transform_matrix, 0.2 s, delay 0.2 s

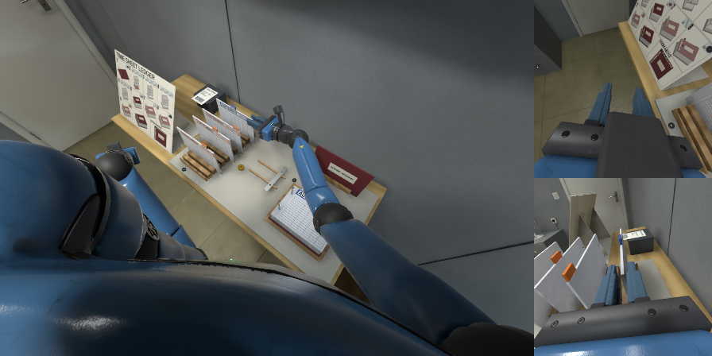R 666 254 154, 37 91 -17, 93 -37 0, 17. L 350 601 204, 47 67 -58, 70 -68 -21, 36. Base. Head 17 60. Camera 94 19 742, 48 14 -86, 29 -96 0
right matrix: 0.064 0.927 0.369 0.666 0.156 -0.374 0.914 0.254 0.986 -0.001 -0.169 0.154; gripper: 0.017
left matrix: 0.533 0.703 0.471 0.350 0.306 -0.679 0.668 0.601 0.789 -0.212 -0.576 0.204; gripper: 0.036
base: 0.000 0.000 0.000
head: 0.291 1.041

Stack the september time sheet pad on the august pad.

right matrix: 0.065 0.927 0.369 0.668 0.159 -0.375 0.913 0.258 0.985 -0.001 -0.172 0.144
